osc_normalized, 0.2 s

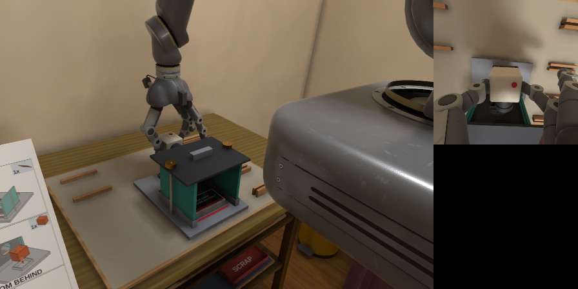R 628 -4 134, 1 -3 -100, 11 -99 3, 48, tips 0 -38 175, 30 102 174, 0 34 177, -30 97 176. Base. Camera -20 363 504, 69 -57 -45, -61 -79 7

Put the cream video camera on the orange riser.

[-0.040, 0.023, 0.001, 0.000, -0.013, -0.058, 0.56, 0.000, 0.000, 0.000, 0.000, 0.014, -0.011, 0.000, 0.000, 0.000, 0.000, -0.006, -0.002, 0.000, 0.000, 0.000]
